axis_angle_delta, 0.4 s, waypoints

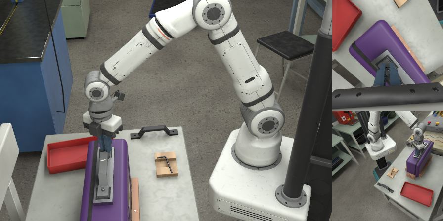R 482 245 973, -1 0 -100, -99 10 1, 8. Base. Camera -69 1035 1793, 32 -74 -59, -92 -39 -2

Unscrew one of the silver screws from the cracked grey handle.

position: 0.5 0.1 0.0; rotation: 0.00 0.00 1.00 48.2; gripper: 0.0
